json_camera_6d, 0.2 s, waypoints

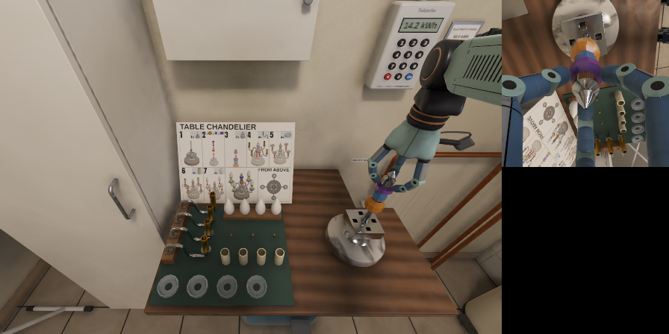R 330 28 503, 0 75 66, -67 49 -56, 34, tips 0 -25 146, 22 13 147, -22 13 147. Base. Head 0 41. Camera 636, 0 -75 -66
{"arm": {"position": [0.330, 0.028, 0.503], "rotation": [0.739, 0.442, -0.508, -0.674, 0.485, -0.557], "gripper": 0.034, "thumb": [0.000, -0.025, 0.146], "index": [0.022, 0.013, 0.147], "middle": [-0.022, 0.013, 0.147]}, "base": [0.000, 0.000, 0.000], "head": [0.000, 0.716]}

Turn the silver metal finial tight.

{"arm": {"position": [0.330, 0.028, 0.503], "rotation": [0.735, 0.444, -0.513, -0.678, 0.484, -0.553], "gripper": 0.023, "thumb": [0.000, -0.019, 0.146], "index": [0.017, 0.010, 0.147], "middle": [-0.017, 0.010, 0.147]}, "base": [0.000, 0.000, 0.000], "head": [-0.005, 0.717]}
